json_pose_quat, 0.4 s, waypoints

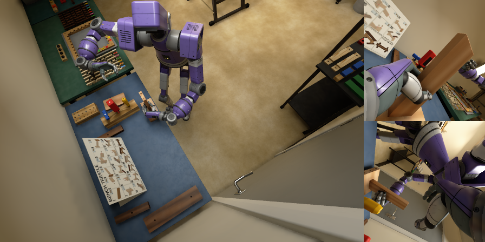R 308 -281 1101, 64 77 -4, -77 64 2, 60, tips 15 9 124, 21 84 125, 4 84 125, -13 85 122. L 375 -68 930, -70 -70 -14, -69 72 -9, 13, tips 16 -23 125, 21 -52 126, 7 -51 126, -12 -49 117. Base. Camera 864 396 2111, -34 -15 -93, -25 97 -6
{"right": {"position": [0.308, -0.281, 1.101], "rotation": [0.624, -0.299, 0.656, 0.303], "gripper": 0.060, "thumb": [0.015, 0.009, 0.124], "index": [0.021, 0.084, 0.125], "middle": [0.004, 0.084, 0.125], "ring": [-0.013, 0.085, 0.122]}, "left": {"position": [0.375, -0.068, 0.930], "rotation": [0.594, 0.255, -0.711, 0.277], "gripper": 0.013, "thumb": [0.016, -0.023, 0.125], "index": [0.021, -0.052, 0.126], "middle": [0.007, -0.051, 0.126], "ring": [-0.012, -0.049, 0.117]}, "base": [0.000, 0.000, 0.000]}

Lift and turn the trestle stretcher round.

{"right": {"index": [0.021, 0.085, 0.126], "middle": [0.004, 0.084, 0.126], "ring": [-0.013, 0.084, 0.122]}, "left": {"position": [0.375, -0.069, 0.912], "rotation": [0.578, 0.250, -0.721, 0.288], "gripper": 0.000, "thumb": [0.026, -0.077, 0.096], "index": [0.017, -0.016, 0.104], "middle": [0.005, -0.041, 0.120], "ring": [-0.011, -0.045, 0.115]}}
